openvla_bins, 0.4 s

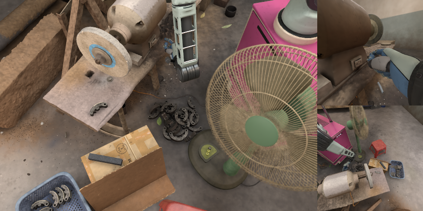R 25 -262 1208, -65 -8 75, 32 -93 17, 0, tips 28 67 79, 25 93 101, 5 33 57, -9 32 50, -19 31 48. Camera 1362, 1 -50 -87

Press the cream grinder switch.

120 131 142 128 128 128 0 128 127 128 128 128 128 128 129 127 128 128 128 128 129 126
